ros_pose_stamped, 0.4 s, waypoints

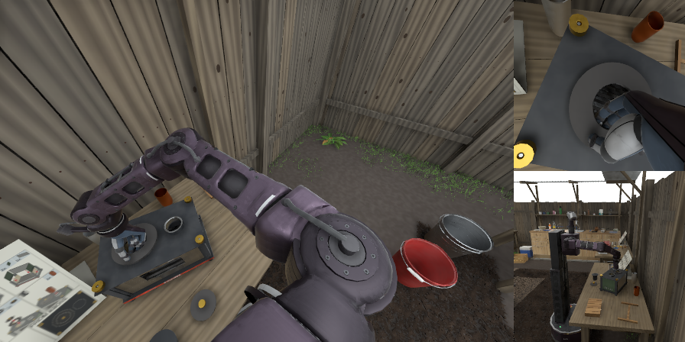R 498 34 898, -49 46 -74, 50 -54 -67, 8, tips 14 35 101, 20 56 105, 4 55 106, -8 36 47, -18 35 42. Base. Head -52 46. Camera 102 -65 1434, 43 -55 -72, -79 -62 0
pose: {position: {x: 0.4977, y: 0.0339, z: 0.8977}, orientation: {x: -0.865, y: -0.349, z: 0.151, w: 0.327}}
gripper: {position: 0.0078}
thumb: {thumb_x: 0.0142, thumb_y: 0.0353, thumb_z: 0.1012}
index: {index_x: 0.0203, index_y: 0.0564, index_z: 0.1051}
middle: {middle_x: 0.0039, middle_y: 0.0552, middle_z: 0.1058}
ring: {ring_x: -0.0084, ring_y: 0.0359, ring_z: 0.0466}
little: {little_x: -0.0182, little_y: 0.0349, little_z: 0.0424}
base: {forward: 0.0000, left: 0.0000, turn_left: 0.000}
head: {pan: -0.907, tilt: 0.801}

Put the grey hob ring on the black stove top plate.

pose: {position: {x: 0.4981, y: 0.0338, z: 0.8951}, orientation: {x: -0.867, y: -0.349, z: 0.149, w: 0.323}}
gripper: {position: 0.0000}
thumb: {thumb_x: 0.0169, thumb_y: 0.0511, thumb_z: 0.0933}
index: {index_x: 0.0177, index_y: 0.0430, index_z: 0.1001}
middle: {middle_x: 0.0041, middle_y: 0.0399, middle_z: 0.0978}
ring: {ring_x: -0.0086, ring_y: 0.0358, ring_z: 0.0468}
little: {little_x: -0.0179, little_y: 0.0349, little_z: 0.0424}
base: {forward: 0.0000, left: 0.0001, turn_left: 0.000}
